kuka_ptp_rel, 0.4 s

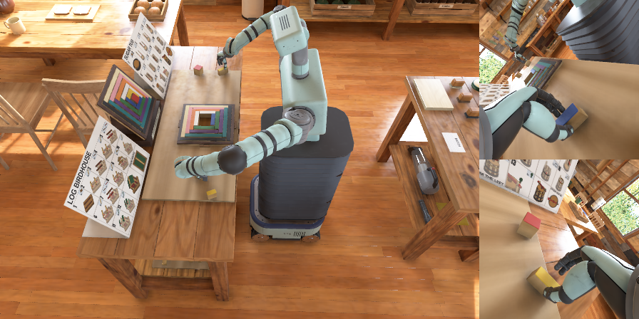R joints 3 94 -14 122 70 -87 126, 401 -488 866, 0 0 -100, 58 -82 0, 34, tips 13 16 104, 17 63 106, 4 63 105. L joints 105 69 -126 96 -33 51 62, 456 238 849, 0 0 -100, 21 98 0, 25, tips 13 -20 104, 18 -57 105, 4 -58 105. Torso joints 217. Base. Camera 256 1052 2048, 2 -60 -80, -100 -3 -1

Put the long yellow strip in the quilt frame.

R: PTP_REL {A1 0.25, A2 -0.30, A3 -0.22, A4 -0.11, A5 -0.07, A6 -0.21, A7 -0.08}
R: GRIP(34.0)
L: PTP_REL {A1 -0.59, A2 -0.06, A3 0.49, A4 -0.40, A5 -0.32, A6 0.23, A7 -0.03}
L: GRIP(12.6)
L: SET_thumb({thumb_x -0.9, thumb_y -4.4, thumb_z 0.0})
L: SET_index({index_x 0.0, index_y 6.4, index_z 0.1})
L: SET_middle({middle_x 0.0, middle_y 6.4, middle_z 0.1})
